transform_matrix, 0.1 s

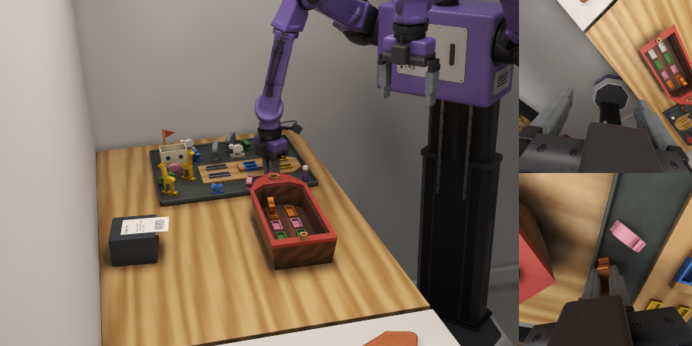R 396 -347 859, 0 0 -100, -22 -97 0, 15. L 586 175 1246, 0 0 -100, 0 -100 0, 94. Base. Camera 1914 874 1739, -70 -59 -41, -62 78 -4
right matrix: 0.975 -0.223 0.001 0.396 -0.223 -0.975 -0.003 -0.347 0.001 0.003 -1.000 0.859; gripper: 0.015
left matrix: 1.000 0.000 0.000 0.586 0.000 -1.000 0.000 0.175 0.000 0.000 -1.000 1.246; gripper: 0.094
base: 0.000 0.000 0.000

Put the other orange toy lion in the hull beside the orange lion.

right matrix: 0.977 -0.215 0.000 0.396 -0.215 -0.977 -0.003 -0.347 0.001 0.003 -1.000 0.887; gripper: 0.000
base: 0.000 0.000 -0.001
